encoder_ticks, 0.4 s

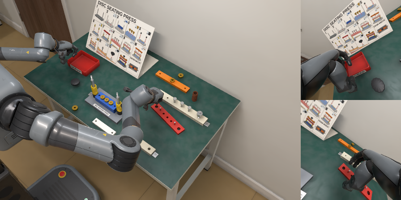R joints 41 70 -70 106 33 -38 67, 592 -234 109, 0 9 -100, 99 10 1, 57, tips 17 10 124, 27 84 125, 6 84 125, -13 40 66. L joints 2 58 -33 128 13 -74 69, 490 259 145, 0 0 -100, -97 -26 0, 19, tips 17 -22 108, 26 -70 109, 6 -44 75, -13 -40 67. Torso joints 729. Base. Camera -29 -815 1222, 45 42 -79, 69 -73 0
2509,2840,1250,3257,2423,1611,2813,57,17,10,124,27,84,125,6,84,125,-13,40,66,2076,2705,1677,3504,2198,1203,2831,19,17,-22,108,26,-70,109,6,-44,75,-13,-40,67,729,0,0,2048

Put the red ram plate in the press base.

2498,2768,1265,3150,2353,1516,2905,57,17,10,124,27,84,125,6,84,125,-13,40,66,2076,2705,1677,3503,2198,1203,2831,19,17,-22,108,26,-70,109,6,-44,75,-13,-40,66,729,0,0,2048
